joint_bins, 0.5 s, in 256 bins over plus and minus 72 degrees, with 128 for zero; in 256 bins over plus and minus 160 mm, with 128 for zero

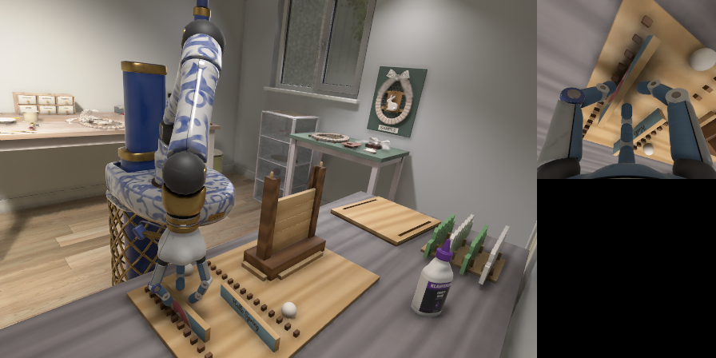R joints 16 39 -17 104 16 40 -133, 461 -226 854, -1 0 -100, -1 100 0, 35, tips 0 -26 146, 22 13 147, -22 13 147. Torso joints 530. Base. Camera 908 -501 1277, -64 71 -31, 71 69 11

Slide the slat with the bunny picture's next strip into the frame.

129 132 130 128 129 125 127 32 128 134 128 123 125 128 134 125 128 128 128 128 128
